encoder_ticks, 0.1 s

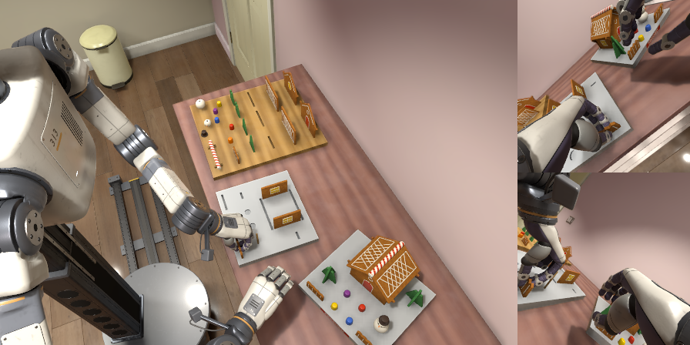R joints -3 51 -26 95 -27 25 66, 489 -227 112, 46 49 -74, 52 53 67, 30, tips 15 24 124, 21 69 126, 4 69 125, -12 70 122, -27 72 109. L joints 16 0 -62 92 -17 -86 68, 417 -84 40, -5 -1 -100, -99 -10 5, 1, tips 15 -39 125, 22 -55 125, 5 -55 124, -10 -40 66, -22 -39 59. Torso joints 890. Base. Camera 463 -589 1070, 4 59 -81, 98 -16 -7
2011,2626,1748,3126,1739,2334,2804,30,15,24,124,21,69,126,4,69,125,-12,70,122,-27,72,109,2234,2046,1341,3092,1854,1068,2822,1,15,-39,125,22,-55,125,5,-55,124,-10,-40,66,-22,-39,59,890,0,0,2048

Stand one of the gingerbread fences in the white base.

2011,2626,1747,3126,1739,2334,2804,30,15,24,125,21,69,126,4,69,125,-12,70,122,-27,72,109,2234,2046,1342,3092,1854,1066,2821,0,14,-39,125,22,-54,125,5,-55,125,-10,-40,66,-21,-39,59,890,0,0,2048
